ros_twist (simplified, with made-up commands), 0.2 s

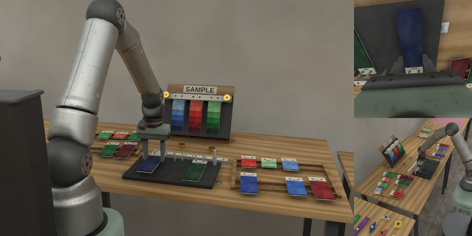R 507 -44 39, 0 0 -100, -1 100 0, 51. Base. Camera -618 -448 533, 92 26 -28, 27 -96 -1

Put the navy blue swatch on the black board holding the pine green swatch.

twist: {linear: {x: 0.000, y: 0.000, z: -0.048}, angular: {x: 0.00, y: 0.00, z: 0.00}}
gripper: {position: 0.046}
cmd_vel: {linear: {x: 0.000, y: 0.000}, angular: {z: 0.00}}
